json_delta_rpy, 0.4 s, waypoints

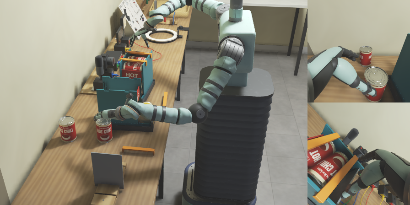R 528 -204 271, 0 0 -100, 100 0 0, 81, tips 13 -10 103, 18 89 104, 3 90 105. L 585 400 169, 32 -63 -70, -92 -37 -9, 81, tips 13 11 103, 18 -89 104, 3 -90 105. Base. Camera 149 1838 1177, 12 -84 -53, -99 -14 -1

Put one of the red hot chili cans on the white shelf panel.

{"right": {"position": {"x": -0.2, "y": -0.2, "z": 0.1}}, "left": {"position": {"x": 3.4, "y": -0.6, "z": -86.2}, "rotation": {"roll": -17.6, "pitch": -1.7, "yaw": 6.6}, "thumb": {"thumb_x": 0.0, "thumb_y": 0.3, "thumb_z": -0.3}, "index": {"index_x": -0.1, "index_y": 0.5, "index_z": 0.3}, "middle": {"middle_x": 0.0, "middle_y": -0.2, "middle_z": 0.0}}}
